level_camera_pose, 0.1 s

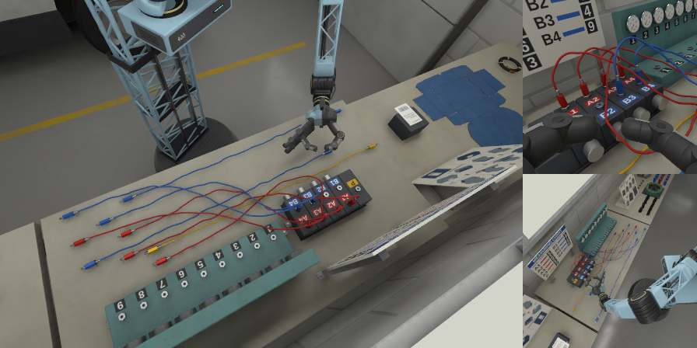R 263 765 483, -7 18 -98, -95 28 12, 22, tips 0 -24 158, 30 123 159, 0 21 160, -30 125 156. Base. Camera 907, 6 89 44, 100 -6 0
R566691371493518402405528512022t500500500i500500500m500500500r500500500 B500500500

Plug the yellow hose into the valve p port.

R572691374485529406409534525022i500503497m500501500
